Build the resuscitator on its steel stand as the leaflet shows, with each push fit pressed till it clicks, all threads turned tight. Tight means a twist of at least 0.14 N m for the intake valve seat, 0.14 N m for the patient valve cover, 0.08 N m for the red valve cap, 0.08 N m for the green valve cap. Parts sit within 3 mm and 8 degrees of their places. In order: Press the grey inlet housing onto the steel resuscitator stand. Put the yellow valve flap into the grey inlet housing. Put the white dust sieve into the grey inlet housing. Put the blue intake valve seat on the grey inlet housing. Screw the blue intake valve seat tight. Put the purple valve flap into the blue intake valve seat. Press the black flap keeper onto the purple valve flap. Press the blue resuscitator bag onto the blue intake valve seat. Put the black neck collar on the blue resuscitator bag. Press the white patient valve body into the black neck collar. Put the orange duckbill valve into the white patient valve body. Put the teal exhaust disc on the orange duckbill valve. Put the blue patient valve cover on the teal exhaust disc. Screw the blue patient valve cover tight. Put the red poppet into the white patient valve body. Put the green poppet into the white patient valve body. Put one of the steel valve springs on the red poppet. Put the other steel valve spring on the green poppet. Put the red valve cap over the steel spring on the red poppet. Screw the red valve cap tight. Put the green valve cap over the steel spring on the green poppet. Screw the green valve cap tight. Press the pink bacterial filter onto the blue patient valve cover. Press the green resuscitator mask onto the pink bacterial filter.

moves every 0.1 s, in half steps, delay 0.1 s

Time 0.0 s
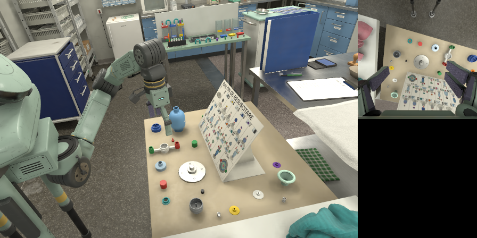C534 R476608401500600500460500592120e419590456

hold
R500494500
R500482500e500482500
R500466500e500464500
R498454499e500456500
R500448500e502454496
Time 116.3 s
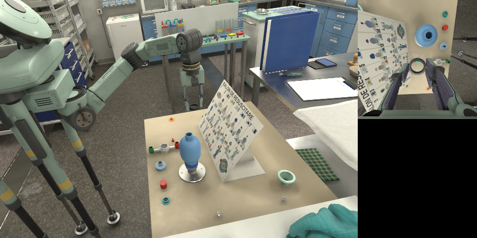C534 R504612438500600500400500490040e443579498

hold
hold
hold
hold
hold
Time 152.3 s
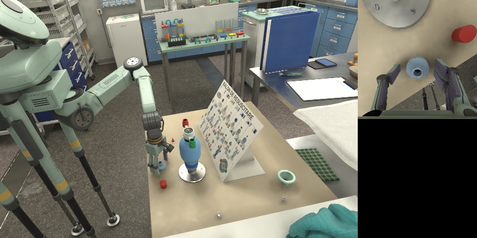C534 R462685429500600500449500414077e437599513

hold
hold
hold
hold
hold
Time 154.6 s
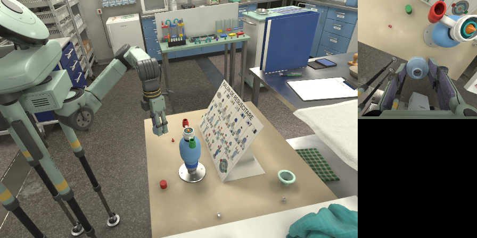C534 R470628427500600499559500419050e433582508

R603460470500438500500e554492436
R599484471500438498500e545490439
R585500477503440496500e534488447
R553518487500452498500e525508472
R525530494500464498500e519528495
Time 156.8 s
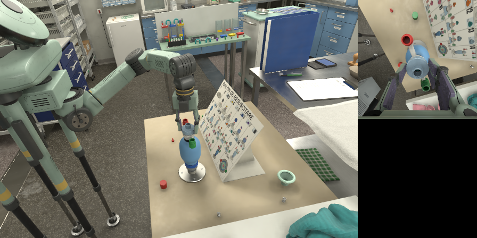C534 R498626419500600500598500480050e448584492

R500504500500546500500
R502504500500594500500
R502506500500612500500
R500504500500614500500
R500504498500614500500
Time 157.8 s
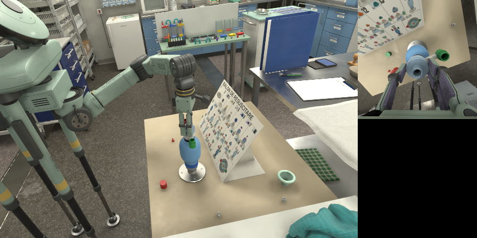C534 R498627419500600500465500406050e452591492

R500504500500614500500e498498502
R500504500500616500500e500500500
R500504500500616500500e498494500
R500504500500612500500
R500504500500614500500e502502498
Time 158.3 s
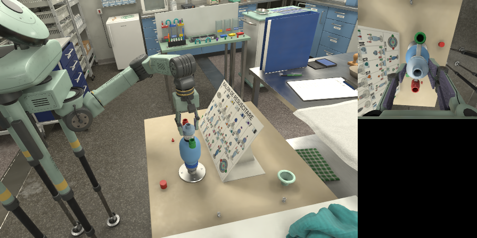C534 R498627419500600500400500497050e452591492

R500504500502614500500e500500498
R500504500500612500500e500500500
R500504500500614500500e498496502
R500504500500614500500
R500502500500616500500e500500500
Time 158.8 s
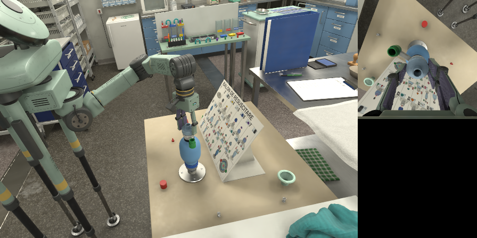C534 R498627419500600500440500580050e452590492

R500502500500614500500
R500502500500612500500e498498502
R500502500500614500500e496494501
R500502500500606500500
R500502500500564500500
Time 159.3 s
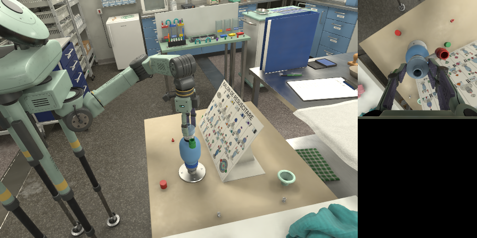C534 R498627419500600500542500591050e452590492

R500502500500522500500
hold
hold
R502502500500500500510
hold
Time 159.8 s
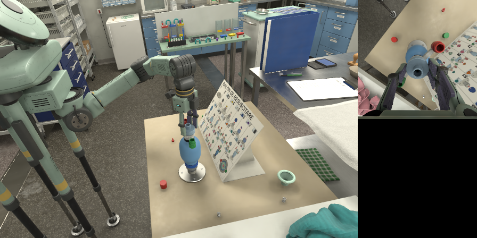C534 R498627419500600500559500581050e452592492

R500502500
hold
R500498500500492500500
R500500500500450500500
R500500500500406500500
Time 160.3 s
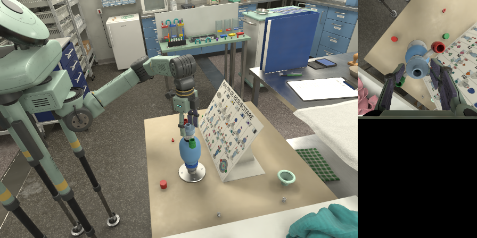C534 R498627419500600500553500585060e452592492

R500500500500388500500
R500500500500384500500
R500500500500382500500e482458497
R500498498500382500500e484464497
R500498500500384500500e494488499
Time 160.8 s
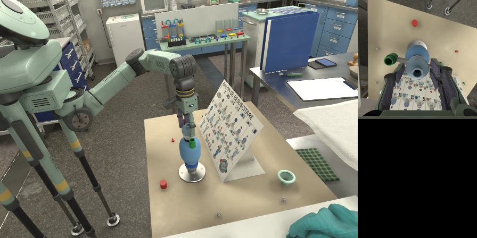C534 R498627419500600500451500587060e449584492

R502500500500384500500e498498500
R502500500500382500500e500502500
R500500500500382498500e500498500
R500500500500382498500e502504502
R500500500500384500500e500498500
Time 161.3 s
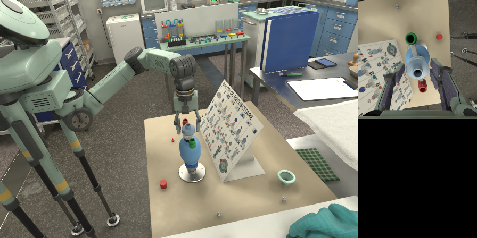C534 R498627419500600500400500496060e448582492

R500500500500382500500e500500500
R500500502500384500500e502506500
R500500500500382500500e500504502
R502500500500384500500e502502500
R500500500500384500500e500498500
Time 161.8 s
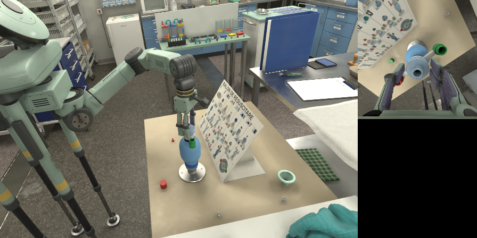C534 R498627419500600500469500405060e448582492

R500502502500382500500e500502502
R500500502500384500500e498498502
R500500500500384500500e500500500
R498500500500384500500e498498500
R498500500500384500500e500502500
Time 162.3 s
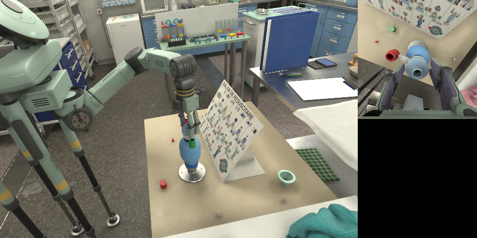C534 R498627419500600500572500431060e447582492

R500500500500384500500e500498500
R500500500500392500500
R500500500500434500500
R500500500500476500500
hold
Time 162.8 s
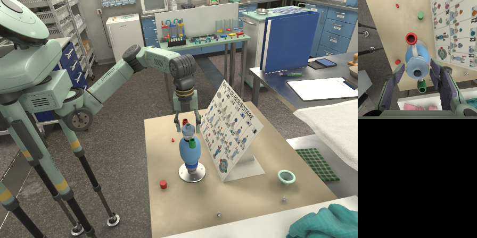C534 R498627419500600500600500497060e446579492

hold
R500498500500502500487
hold
hold
hold
R500500498500508500500
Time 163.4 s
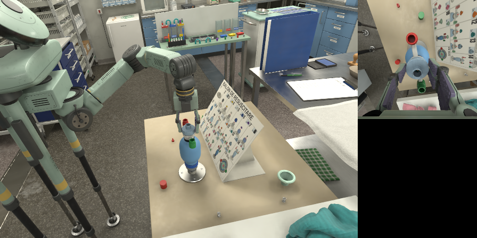C534 R498627419500600500600500497051e446579492

R500500498500548500500
R500500500500592500496
R500500500500614500500e519544505
R500500500500616500500
R500500500500614500500
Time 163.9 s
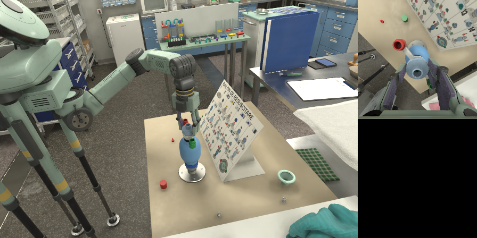C534 R498627419500600500582500442051e449585492

R500500500500618500500
R500500500500616500500e507512497
R500500500500614500500e502502498
R500500500500614500500e502502498
R500500500500618500500e500496498
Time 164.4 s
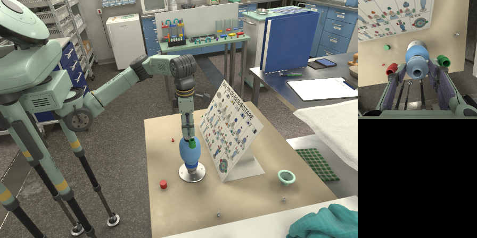C534 R498627419500600500487500401051e452591492

R500500500500618500500
R500500500500616500500e498494500
R500500500502618500500
R500500500500616500500e500500500
R500500500500618500500e498498502
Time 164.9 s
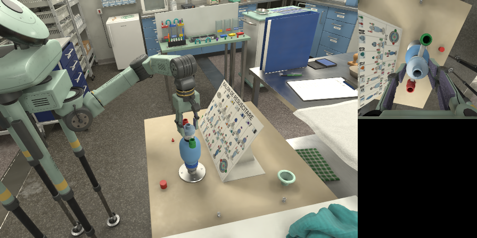C534 R498627419500600500406500467051e452591492

R500500500500614500500e500502500
R500500500500616500500e498498502
R500500500500616500500
R500500500500618500500e496494501
R500500500500616500500
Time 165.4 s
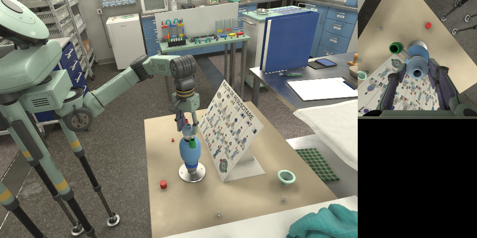C534 R498627419500600500428500570051e452592492

R500500500500618500500e495494503
R502500500500620500500e498496502
R500500500500616500500
R500500500500608500500
R500500500500568500500
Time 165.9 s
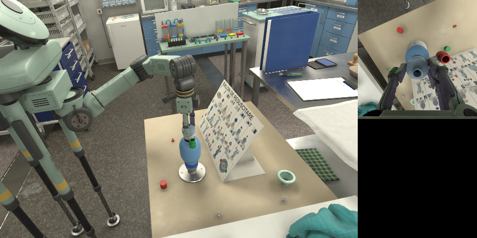C534 R498627419500600500540500592051e453594492

hold
hold
hold
R502500500500500500510
hold
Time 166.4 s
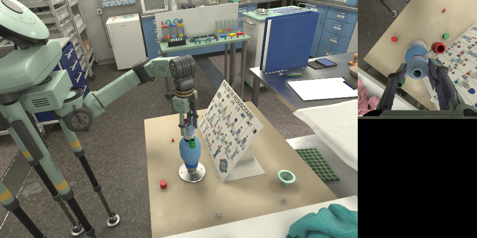C534 R498627419500600500557500582051e453594492

R500500500
hold
R500500500500474500500
R500500500500428500500
R500500500500396500500
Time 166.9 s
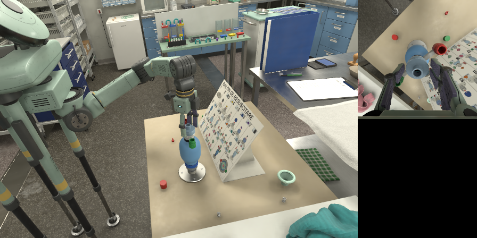C534 R498627419500600500535500594061e452593492

R500500500500386500500
R500500500500384500500
R500500500500384500500e482462501
R500498500500384498500
R500498500500384498500e490480500
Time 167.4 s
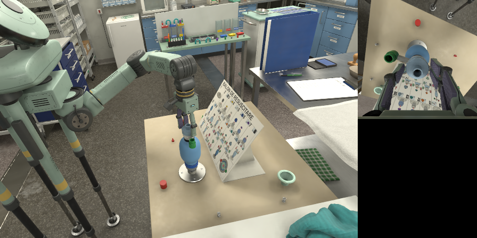C534 R498627419500600501441499581061e449585492

R500500500498382500500e496494501
R502502500498382500500e502504500
R502500500500384500500e500498498
R500500500500384500500e502502498
R500500500500382500500e500498500
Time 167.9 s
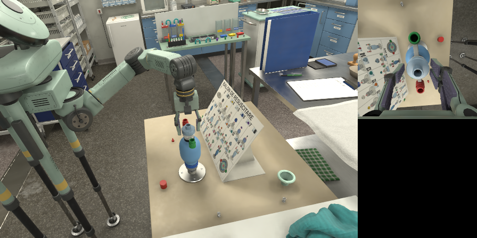C534 R498627419500600500401500484061e448582492

R500500500500384500500e500502502
R500500500500384500500e498498500
R500500500500384500500e500502502
R500498502500384500500e498498502
R500500500500382500500e500502502
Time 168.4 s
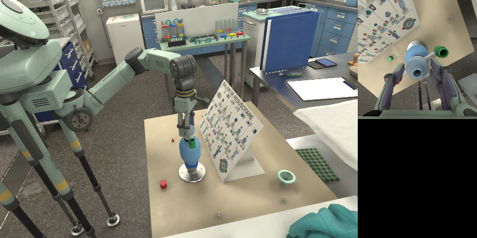C534 R498627419500600500470500405061e448582492

R500500500500384500500e500498500
R500500500500384500500e500502502
R500500502500384500500e498498500
R500500500500386500500e500502500
R500500500500382500500e500496498
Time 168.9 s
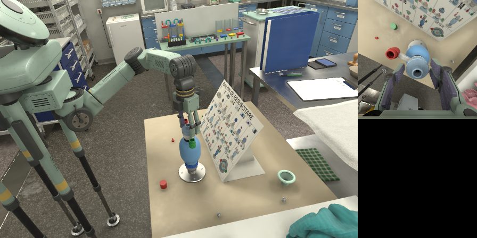C534 R498627419500600500571500430061e447582492

R498500500500386500500e496492499
R500500500500410500500e502504500
R500500500500456500500
hold
hold
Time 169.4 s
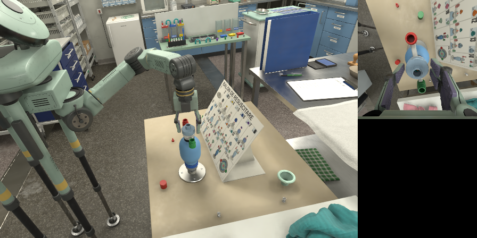C534 R498627419500600500600500497061e447582492

hold
R500500500500500500487
hold
hold
hold
hold
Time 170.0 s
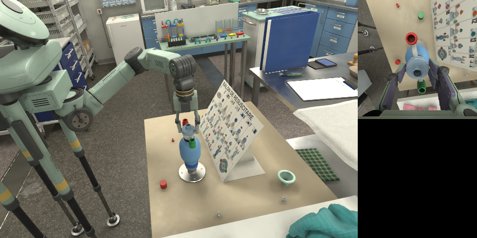C534 R498627419500600500600500497051e447582492

hold
R500500500500528500496
R500500500500574500500
R500500500500606500500e518538501
R500500500500616500500
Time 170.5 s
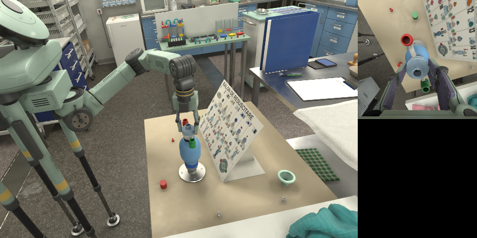C534 R498627419500600500596500471050e449584493

R500500500500618500500
R500500500500616500500e509512497
R500500498500614500500e502502498
R500500500500614500500e502502498
R500500500500616500500e500498498
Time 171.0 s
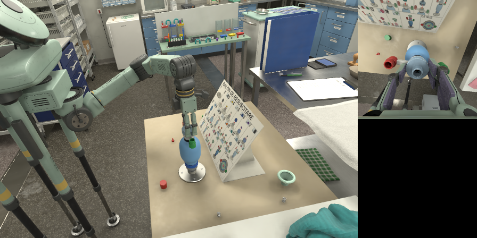C534 R498627419500600500518500402050e452591493

R500500500500618500500
R500500500500616500500e500498498
R500500500500618500500
R500500500500616500500e500498498
R500500500500618500500e498492498
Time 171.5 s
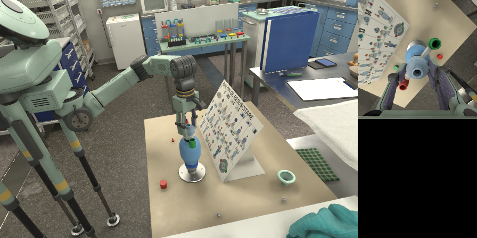C534 R498628419500600500420500439050e452592492

R500500500500618500500e500500500
R500500500500616500500e498496502
R500500500500616500500
R500500500500614500500e498498502
R500500500500616500500e498498500
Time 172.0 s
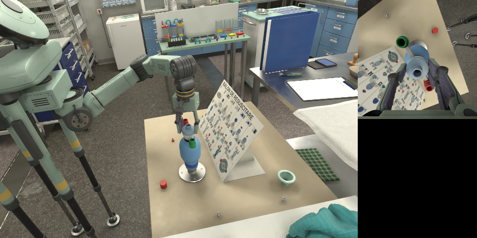C534 R498628419500600500416500554050e452591492

R500500500500618500500e500502502
R500500500500618500500e498498502
R500500500500616500500
R500500500500614500500e498498502
R500500500500618500500
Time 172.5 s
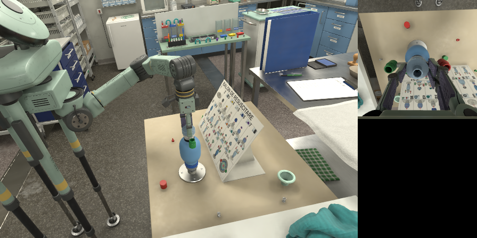C534 R498628419500600500498500600050e452592492

R500500500500590500500e504510501
R500500500500544500500
hold
hold
hold
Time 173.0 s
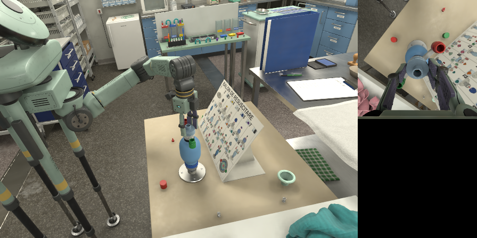C534 R498628419500600500559500581050e452593492

R500500500500500500510
hold
hold
hold
hold
hold
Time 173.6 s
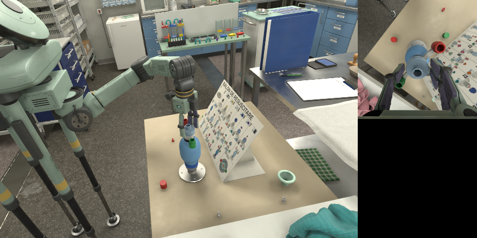C534 R498628419500600500559500581060e452593492

R500500500500474500500
R502500500500428500500
R502498500500398500500
R500498500500390500500
R500500498500386500500
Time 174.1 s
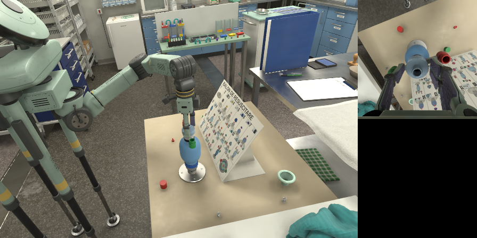C534 R498628419500600500506500600060e451589492

R500500500500386500500
R500500500500390500500e488476500
R500500500500388500500e494488499
R500500500500386500500e498500502
R500500500500390498500e500502502
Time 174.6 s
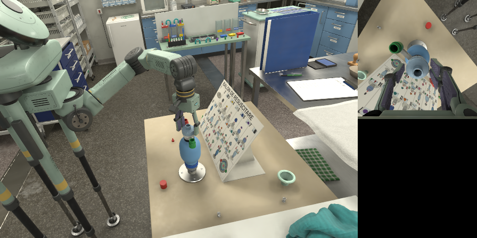C534 R498628419499600500415499552060e448582492

R500500500500390498500e500502502
R500500500500388500500e500500502
R502500500500386500500e500502502
R502500500500388500500e500502502
R500500500500386500500e496494501
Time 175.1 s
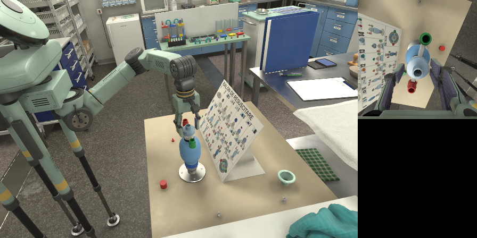C534 R498628419500600500419500441060e448583492

R500500502500388500500e498498502
R500500502500388500500e498498502
R500500500500386500500e500504502
R500498500500412500500
R500500500500458500500
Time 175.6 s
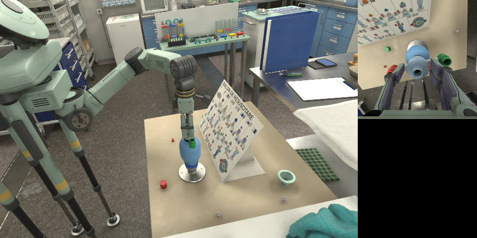C534 R498628419500600500499500400060e448582492

R500500500
hold
R500500500500500500500
hold
hold
R500500500500500500487
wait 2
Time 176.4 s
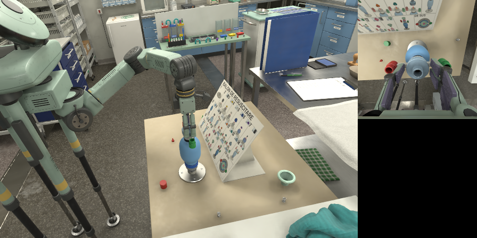C534 R498628419500600500510500400060e447581492

hold
hold
hold
R500500500500526500496
R500500500500570500500
